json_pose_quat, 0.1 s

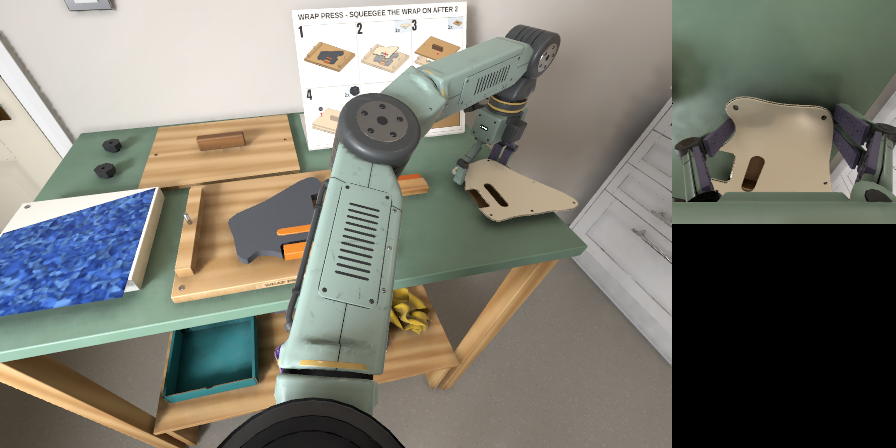R 725 -437 13, 0 0 -100, 35 -94 0, 113. Base. Head -11 46. Camera 235 -16 431, 68 -14 -72, -20 -98 0
{"arm": {"position": [0.725, -0.437, 0.013], "rotation": [0.000, -0.984, -0.177, 0.000], "gripper": 0.113}, "base": [0.000, 0.000, 0.000], "head": [-0.197, 0.804]}

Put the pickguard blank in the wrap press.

{"arm": {"position": [0.725, -0.437, 0.018], "gripper": 0.096}}
